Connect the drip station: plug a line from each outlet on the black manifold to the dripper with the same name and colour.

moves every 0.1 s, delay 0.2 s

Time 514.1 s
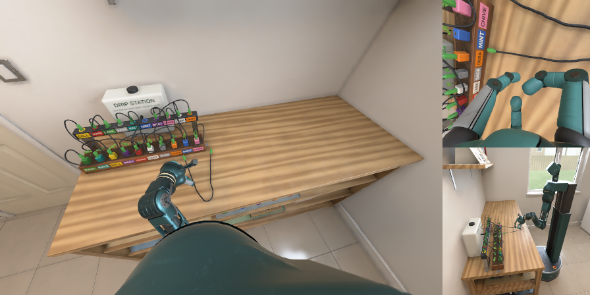C550 R455638333501585552498552415010t500500652i517510612m483510612e486646256

R498507530502503500500
R497511540503504502500
R497513542504503503500
R497517540502502502500
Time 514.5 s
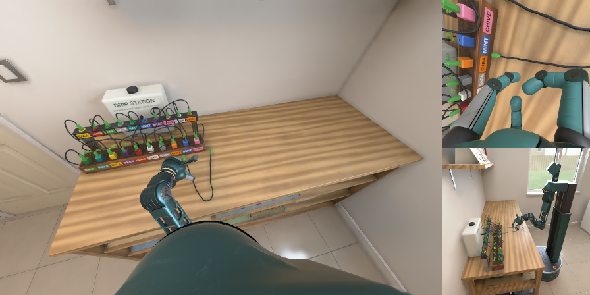C550 R454640341503584554495554416010t500500652i517510612m483510612e484646258

R497521534500502501500
R497521523498501499500
R498518512497501497500
R499515504
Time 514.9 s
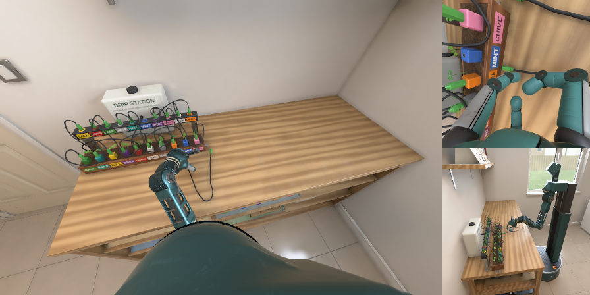C550 R453648357503584554491554417010t500500652i517510612m483510612e482644264

R500512500
R500509499
R500506500
R500505500
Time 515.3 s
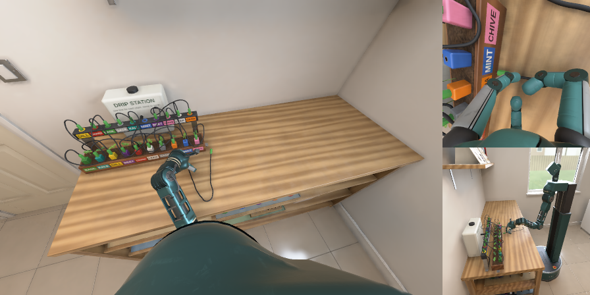C550 R453654358506585552492553415010t500500652i517510612m483510612e482644265

R500504500499500500500
R501503497
R503503494
R505503489
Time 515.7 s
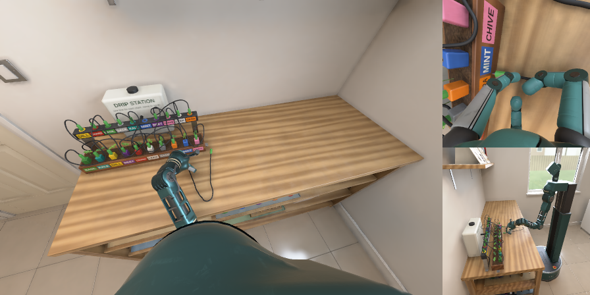C550 R453655359505585553492553416010t500500652i517510612m483510612e482644265

R507503486t500503499
R508502483
R509502482t500505498
R507503485t500506497
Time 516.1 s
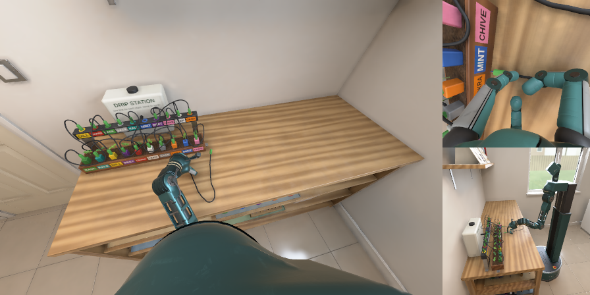C550 R455655354505585553492553416012t500497654i517510612m483510612e484645262

R506502488
R504498493t500506497
R502492496t500506497
R501482496
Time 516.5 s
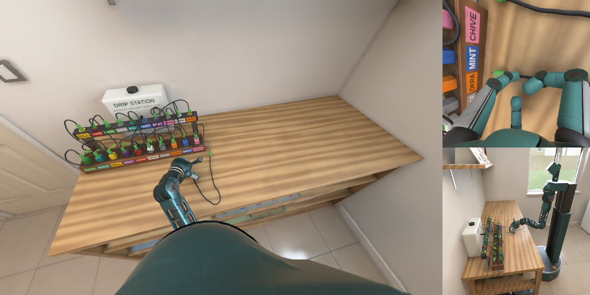C550 R457655348505585553492553416011t500498654i517510612m483510612e487646257

R501473492t500500499
R503466487t500497501
R504464484
R503476489
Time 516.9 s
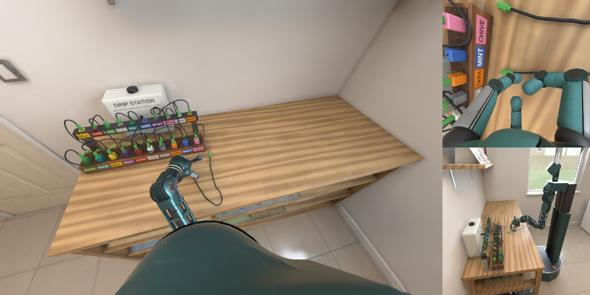C550 R458646346505585552492552415012t500503651i517510612m483510612e486646258

R501492496t500499501
hold
hold
R500500500t500499500i500500501m500500501
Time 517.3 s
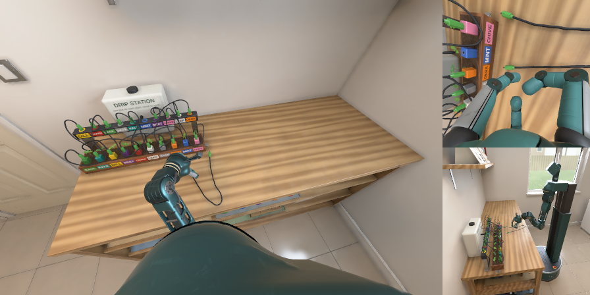C550 R459638342505585552492552415010t500500652i517510612m483510612e483645261

Rt500488505i503502512m497502512
Rt500464509i518510532m482510532
Rt500435504i541524538m459524538
Rt500437497i549528526m451529526
Rt500452491i535520509m465520509
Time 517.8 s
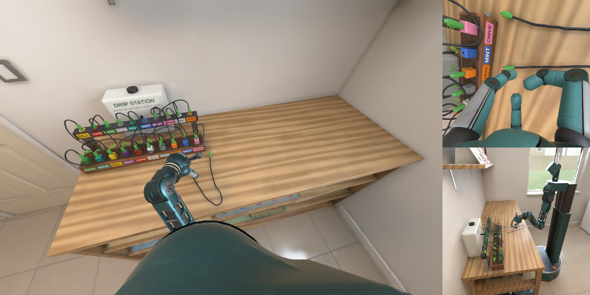C550 R459638342505585552492552415026t500486658i521512627m479512627e483645261

hold
Ri508505499m492505499
Rt500496498m495503499
Rt500506500i498499500m502499499
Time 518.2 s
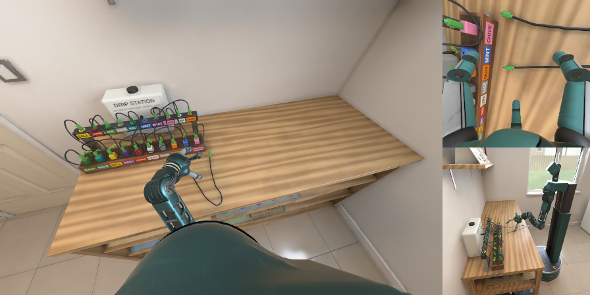C550 R459638342505585552492552415142t500418654i568539653m432539654e483645261

R500498500t500516500i490494500m509495500
R500497500t500515500m510494500
Ri491495499m509495499
Rt500504499i491495499m509495499
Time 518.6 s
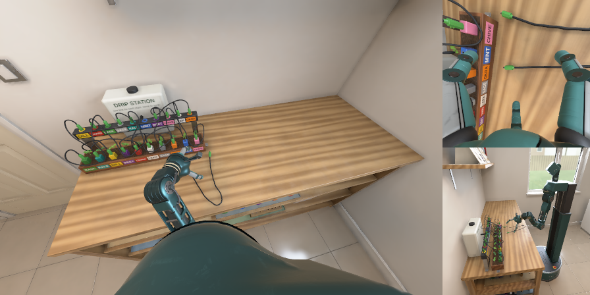C550 R459638342506585552492552415139t500423653i567539653m432539653e483645261

Rt500503500i490494500m509495500
Rt500504500i489494500m511494500
R500499500t500506500i489494500m511494500
R500495500t500508500i490494500m510494500e500495500
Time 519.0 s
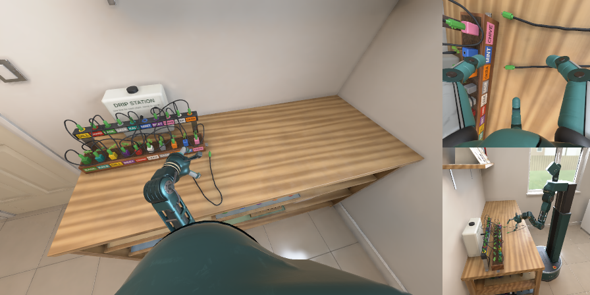C550 R459637342505585552492552415113t500434652i555532652m444532652e483645261

R500487500t500509500i490494500m511494500e500487500
R500479500t500508500i489494496m511494496e500480501
R500474500t500508500i490494492m510494492e498477502
R500473500t500508500i490494487m510494487e498477503
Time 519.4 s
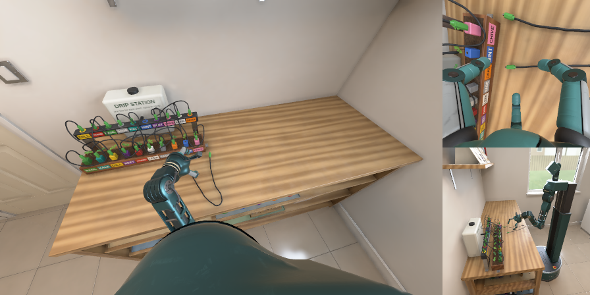C550 R459637342505585552492552415089t500442653i543525652m457525652e483645262

R500476500t500511497i490494488m510494488e499478501
R500482500t500512492i491495492m509495492e502480498
R500490500t500512489i491495497m509495497e504484495
Rt500512487i494497499m506497499
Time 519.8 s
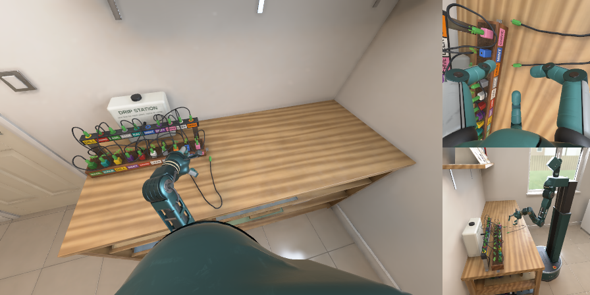C550 R459636342505585552492552415059t500453652i529517640m471517640e482645263

Rt500511491i495497499m505497499
Rt500508496i496498500m504498500
Rt500506499i497498500m503498500
Rt500505500
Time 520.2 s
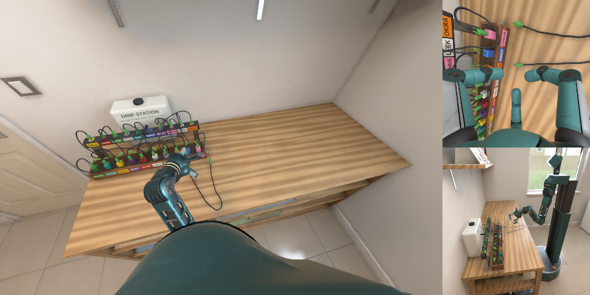C550 R459638342506585552492552415036t500470638i521512637m479512637e483645261

R499506499498501501500t500504500
R496524498491503502500t500503499i498499499m502499499
R493541500484506505500t500505497i494496496m506496496
R490549505479511508500t500500499i499500500m501500500
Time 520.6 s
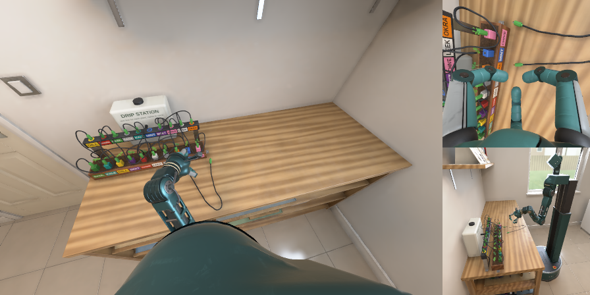C550 R459638342505586551491551415027t500476637i518510637m482510637e483645261

R489548511477514509500t500501501i502501501m498501501
R488539519479515507500
R490527524482514505500
R492515524487512503500
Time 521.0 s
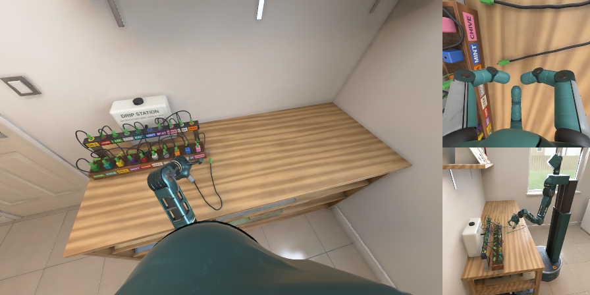C550 R455658343502597525474524406022t500479635i516509636m484509636e480643268

R494507521491508501500
R496502517494504500500
R497500512496502499500
hold
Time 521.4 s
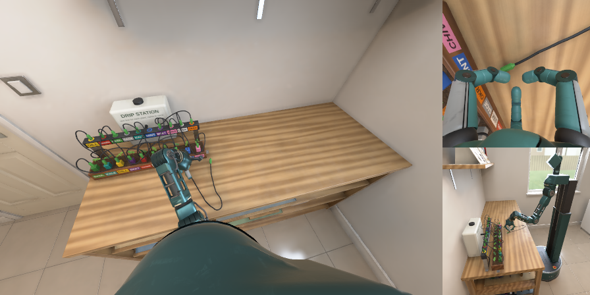C551 R451666352499600503458503409024t500480636i518510636m482510636e474637282

R500500501
hold
hold
R506509498500501500500
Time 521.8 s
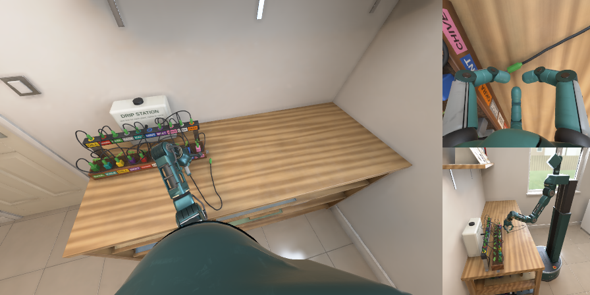C550 R450666355500600500456500410024t500480636i518510636m482510636e472634286

R511518496
R511519496
R507515497
R503511499
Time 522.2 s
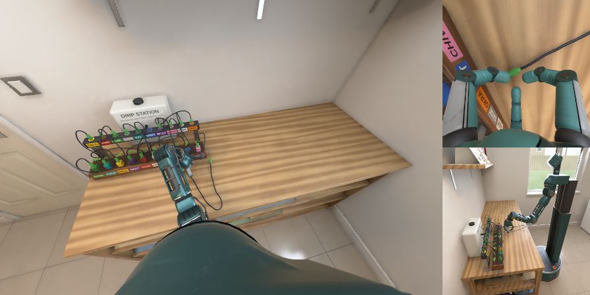C550 R453670354500600500455500411024t500480636i518510636m482510636e474636284

R500509499
R500505500
R500504500
Rt500503500i499499501m502499500
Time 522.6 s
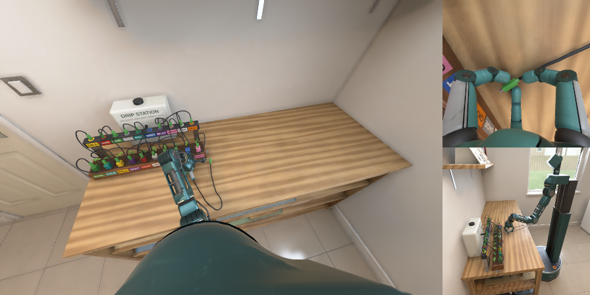C550 R454675353500600500455500411024t500480636i517510636m482510636e476637282

Rt500505500i497498502m504498500
Rt500505500
Rt500504500i502501502m504498500
Rt500504500m504497500
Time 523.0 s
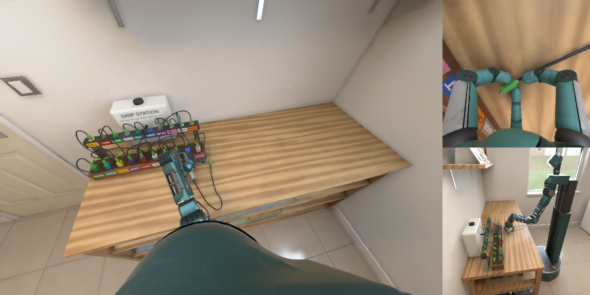C550 R455675354500600500455500411020t500482637i516509635m484509636e476637283

Rt500504497i495497498m506496496
Rt500508494i488493494m512493491
Rt500512491i483490489m517490486
R499501501
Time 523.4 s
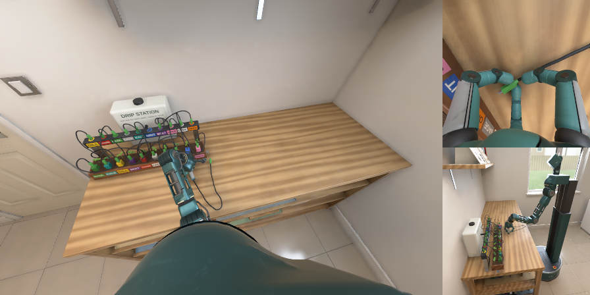C550 R455675354500600500455500411016t500486637i516509635m486508637e476637282

R499497500t500512492i490494493
R499493500
R500488500t500509495i494496497m513493492
R500484500
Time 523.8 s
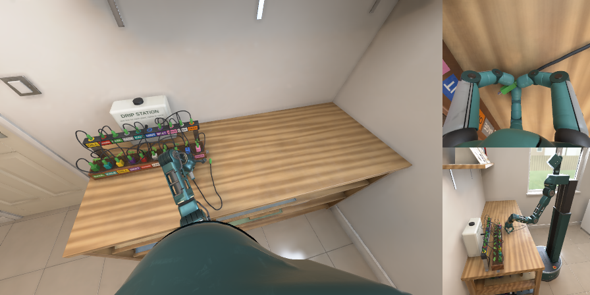C550 R454675353500600500455500411009t500487635i509505632m488507636e476637282

R500480500
R500479500i493496495
R500486500
hold
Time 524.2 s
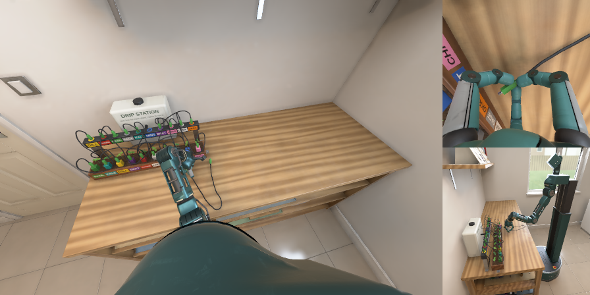C550 R454669353500600500455500411009t500487636i508505633m487507637e475636284

hold
hold
R484498492504500507500
R468496484508501515500
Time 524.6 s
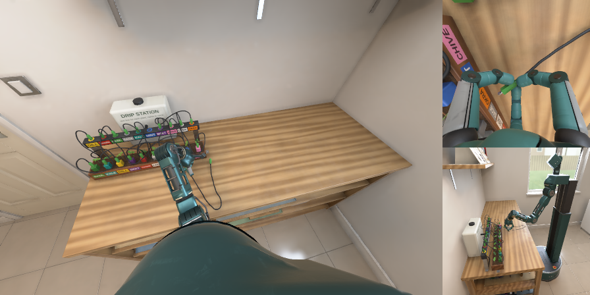C550 R454665353500600500455500411008t500487636i508505633m487507637e474635285

R460495480508502519500
R459495479506503521500t500510493i492496494m514492489
R459495480503504523500t500510494i493496495m513492490
R459496481501506524500i492496494m514492490
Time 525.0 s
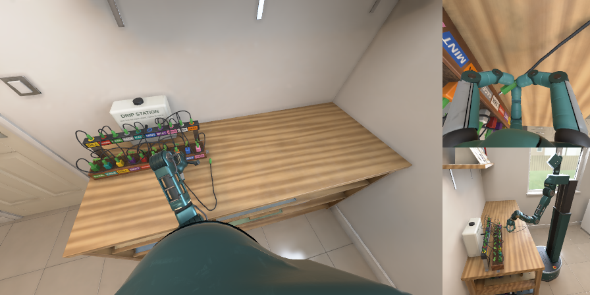C550 R441664347479597510453499411008t500487636i508505633m487507637e475639279

R459496481498507524500i493496495
R459496480495507525500
R459495480493508525500
R461494480491509525500
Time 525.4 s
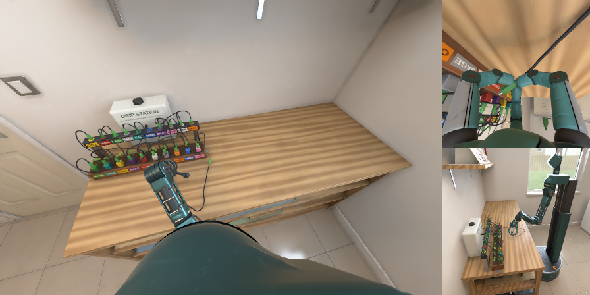C550 R422661339449585513449482416008t500487636i508505634m487507637e477642271

R466488478490510526500
R477484476489512527500
R501482482490517527500t500511493i492495493
R525482490489521526500
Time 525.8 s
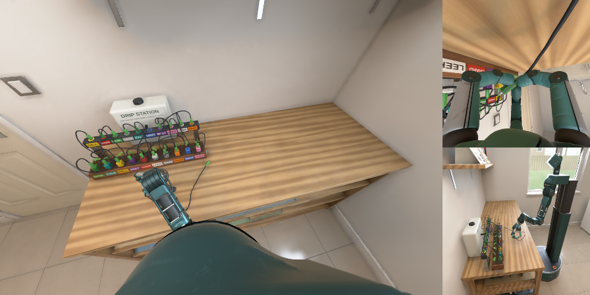C550 R406657330423562513450453427008t500487636i508505634m487507637e479643266

R536483497488523525500t500512492i491495492m516491488
R537485501487523523500t500510493i493496494m514492490
R536487505487524523500
R534488508487524523500t500510494
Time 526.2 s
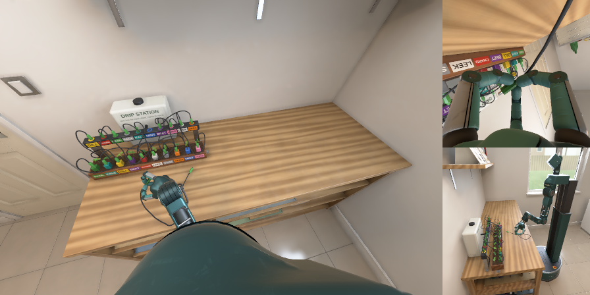C550 R415649326411534531455424453008t500487636i508505634m487507637e489647254

R534488510486523523500
R534488512486523523500
R533489514486523523500
R532490517487523523500
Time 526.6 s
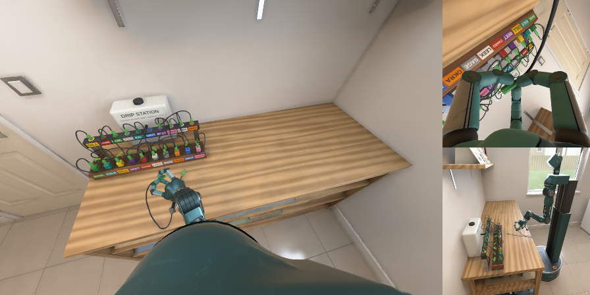C550 R431643331419514557473405484008t500487636i508505634m487507637e497647242

R531490521487522524500
R529489525487522525500
R526489531487521526500
R521490536488519526500
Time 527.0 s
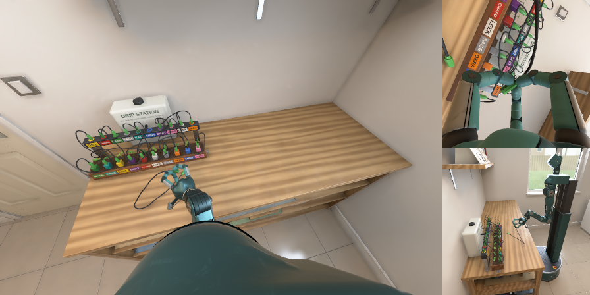C550 R445638339439502579506400507008t500487636i508505634m487507637e498647237

R515491541488516526500
R508493545487514526500
R503494547487512525500
R499495547487510523500
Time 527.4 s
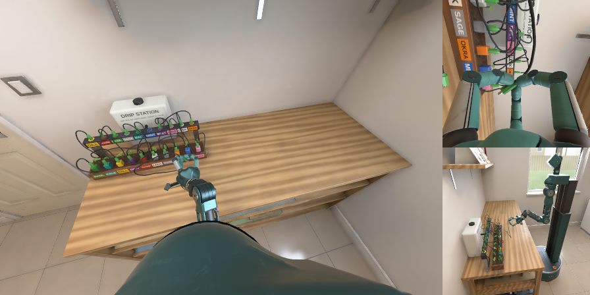C550 R453634355462499592546413518008t500487636i508505634m487507637e495647245

R495499545486508521500t500511492i491495493m515491488
R492504542485506519500t500512492i490494492m517490487
R492508534486504515500t500514490i488493490m518489485
R494510525489503510500
